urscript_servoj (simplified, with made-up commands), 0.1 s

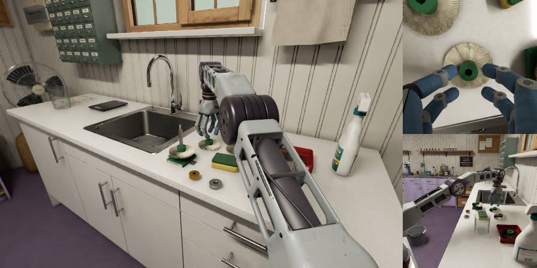R joints 4 60 27 0 93 -124, 1070 -57 66, 0 0 -100, -49 87 0, 33, tips 18 -24 147, 18 24 147, -18 24 147, -18 -24 146. Torso joints 311. Base. Head -14 24. Camera 331 167 407, 88 -23 -41, -25 -97 0
servoj([0.0763, 1.0466, 0.4735, 0.0033, 1.6214, -2.1613])
rq_move(189)
set_thumb([0.018, -0.024, 0.147])
set_index([0.018, 0.024, 0.147])
set_middle([-0.018, 0.024, 0.147])
set_ring([-0.018, -0.024, 0.146])
set_torso([0.311])
set_base([0.000, 0.000, 0.0000])
set_head([-0.2526, 0.4226])

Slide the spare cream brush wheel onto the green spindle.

servoj([0.0792, 1.0301, 0.5132, 0.0101, 1.5911, -2.1942])
set_index([0.018, 0.025, 0.147])
set_base([0.000, 0.000, -0.0005])
set_head([-0.2499, 0.4231])
